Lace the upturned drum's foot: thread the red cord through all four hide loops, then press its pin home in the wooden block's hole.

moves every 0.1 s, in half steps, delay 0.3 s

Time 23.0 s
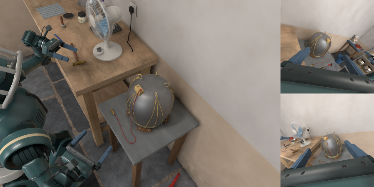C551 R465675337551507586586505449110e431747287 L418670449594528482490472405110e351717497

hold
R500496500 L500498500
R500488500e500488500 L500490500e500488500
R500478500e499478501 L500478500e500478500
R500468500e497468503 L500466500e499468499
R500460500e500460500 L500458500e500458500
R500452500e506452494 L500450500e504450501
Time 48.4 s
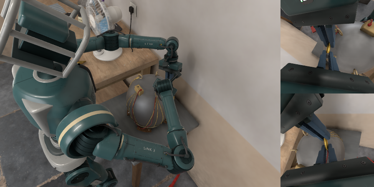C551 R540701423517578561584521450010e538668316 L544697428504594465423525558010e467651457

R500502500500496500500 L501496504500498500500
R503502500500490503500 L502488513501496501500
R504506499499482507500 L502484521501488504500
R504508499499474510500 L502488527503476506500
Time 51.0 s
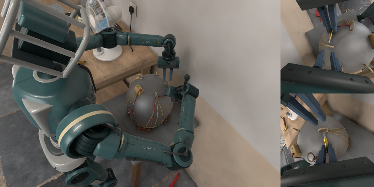C551 R542708422468575558592538502010e537670319 L543700440508597475401511508022e464651462

R500498517 L499506496
R500496525497498500500 L500510494
R503494528 L501512493
R502492530 L501512493
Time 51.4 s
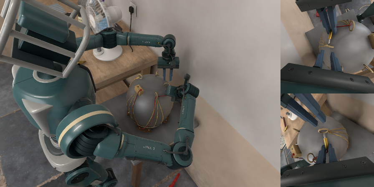C551 R542708423467575557592538503010e537669321 L543701440508597475401511508022e464651462

R502494530 L500512494
R502496524 L500510494
R502496516 L499506496
R501498507 L500502497
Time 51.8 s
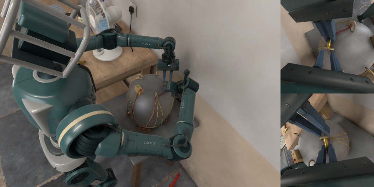C551 R543707430466576556592539503010e537668328 L543703438508597475401510508022e465653461

hold
hold
L500500500500500500478
hold
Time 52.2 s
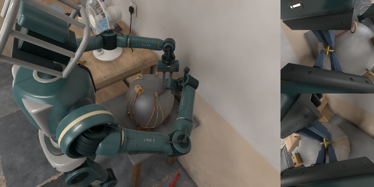C551 R543706432467576556592539503010e537668330 L543704438508597475401510508022e465653461

hold
hold
hold
hold
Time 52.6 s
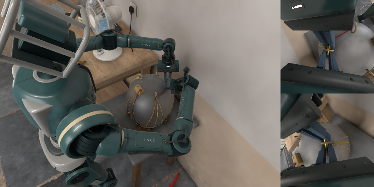C551 R543706432466576556592539503010e537668330 L543704438508597475401511508010e465653461

R500500500499500499512
hold
hold
hold
R501494496501498499500 L500500506
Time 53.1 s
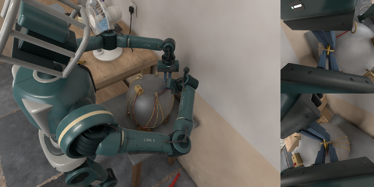C551 R543706432467576556592538502022e537668330 L543704438508597475401510508010e464653461

R504482487501496496500 L502498516
R507474484501492490500 L500494525500498500500
R504468490503486480500 L500492531499494501500
R501468499504482473500 L496490533496486501500
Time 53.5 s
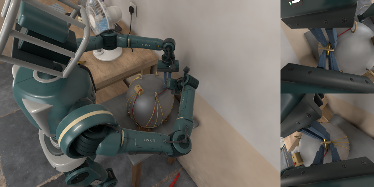C551 R543705431467576556593537504022e538667329 L543704439508597475401510508010e464653461

R499472507505480469500 L490490527493476499500
R497480511505478469500 L489492520491468497500
R496484516505478469500 L487492516490464499500
R496488518504480470500 L487492513489466500500
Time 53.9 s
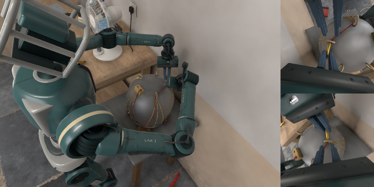C551 R544698430475580555597519516022e539663328 L542702446511596474401510497010e462652465

R493492521504480470500 L490492513489466500500
R493496524505478469500 L489492514492466500500
R496496524505478469500 L489494514492466500500
R496496524504480470500 L487494513490466499500
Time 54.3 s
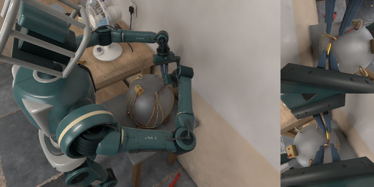C551 R543696434485583554595496532022e540660331 L540700449519594470405509471010e455654472

R496496524504480470500 L487494513490466499500
R499498527505480469500 L490492513492470500500
R500502531505478469500 L493494510494480500500
R502504527504482473500 L496498504497488500500
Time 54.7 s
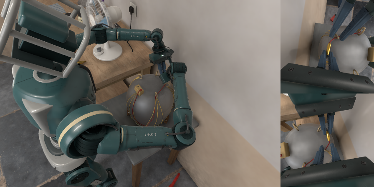C551 R542695439496583556585473546022e540659335 L537699452527591469416507447010e448656477

R503502520503488480500 L497500503
R502500513503492489500
hold
hold
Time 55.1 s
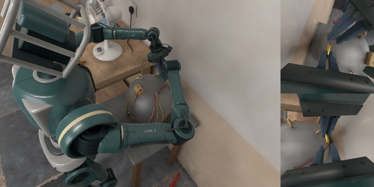C551 R542695445505581558571456555022e539658338 L536698453530590470422505438010e446656479

hold
R499504504
R499508510
R497512514499500499500
R496512516
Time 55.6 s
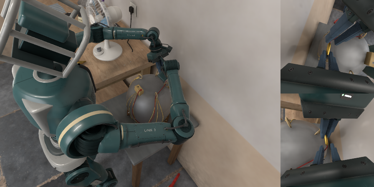C551 R542696446506581559570455556022e539658339 L536698453530591470422505438010e446656479

R497508514
R500506508500502500500
hold
hold
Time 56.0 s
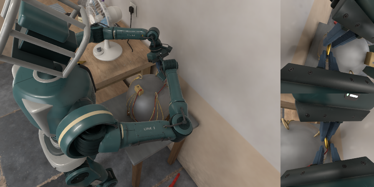C551 R542698449506581558569455556022e538659342 L536698453530591470422505438010e446656479

hold
R500500500500500500478
hold
hold
hold
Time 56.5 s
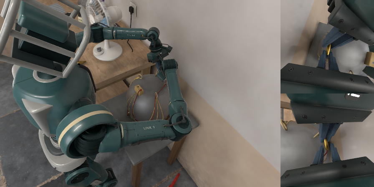C551 R541698449507581558570455555019e538659343 L536698453530591470422505438010e446656479

hold
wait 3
L500500500500500500513
hold
hold
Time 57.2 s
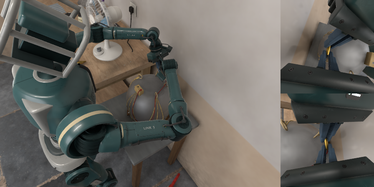C551 R541699449506581558570455555009e538659343 L536698453530590470422505438009e446656479

L500500500
R499502501497496500500 L497498503
R501502501493492501500 L490490510497498500500
R503504503487488502500 L482486513492492503500
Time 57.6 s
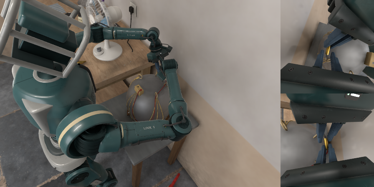C551 R542698449507581558570455555010e538659343 L536698453530590470422505438023e446656479

R503504503484482502500 L476490513483484506500
R501506504482480502500 L476496507479480507500
R504506504480480503500 L479498504477478506500
R504506504480480503500 L482500502477478506500
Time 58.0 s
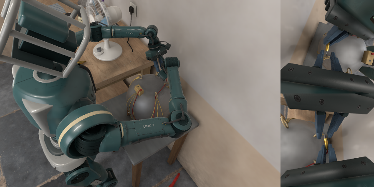C551 R542699450500585552564460565010e537657347 L533696455530589466426500433023e442656482

R504506501482480504500 L482502502476478507500
R504506501482478502500 L482506502476478507500
R506506503482478502500 L484510502477478506500
R506506503482480502500 L487514502477478506500
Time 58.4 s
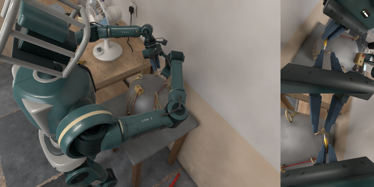C551 R542701451490592539554472579010e534654356 L528696456532584456439483423023e436659484

R504506501480480503500 L489520500477478506500
R504506501483482503500 L490522502480482506500
R503506500489488500500 L493518501484488504500
R503502500494494500500 L497512500492492503500
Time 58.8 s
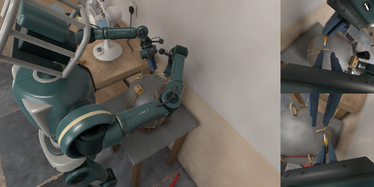C551 R543702451483596524540484590010e528650367 L525698456536577448453467418023e431664485

R501500499497498500500 L500504500
hold
hold
hold
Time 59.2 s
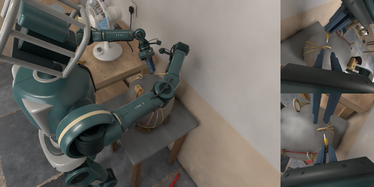C551 R543703451481597518535490593010e524649373 L524701456538574445459460418023e429666485

R493502501 L500502500
R486502503500498500500 L501506499
R482502504 L504508499
R477504506 L506508497
R476504507 L506508497
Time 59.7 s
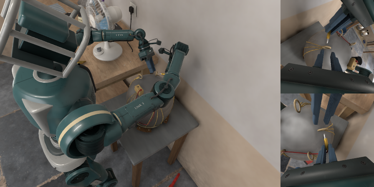C551 R542703451481597518534490593010e524649372 L524702456538574445459460418023e429666485

R475504509 L503508497
R476504510 L504508499
R477506509 L506508497
R482504507 L506506497
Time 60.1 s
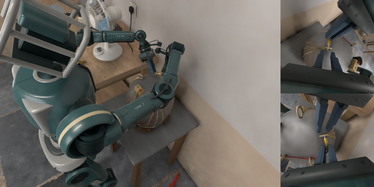C551 R537704453481597517534490594010e524650372 L526703456538574445459460418023e430667485

R487502504 L503504497
L500502500
hold
L500500500500500500478
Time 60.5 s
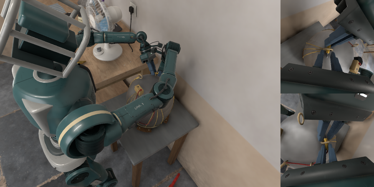C551 R533705454481597517534490594010e523651373 L526705456538574445459460418023e431667484

hold
hold
hold
hold
hold
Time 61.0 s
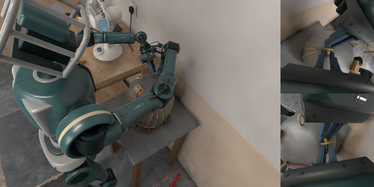C551 R533705454481597517534490594010e523651373 L526705455538574445459460418011e431667484

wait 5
L499500501
hold
R500500500
hold
R500500500500500500512
hold
hold
hold
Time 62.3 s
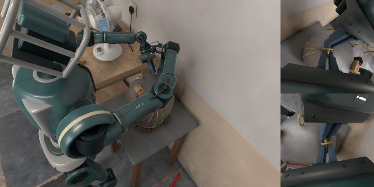C551 R533705455481597517534490594010e523651373 L526705455538574445459460418010e431667484

L500500500
R503492497 L492502503
R507482496501498499500 L483504506
R507472496501492499500 L475504509500498500500
R506466497503484497500 L470504510500496500500
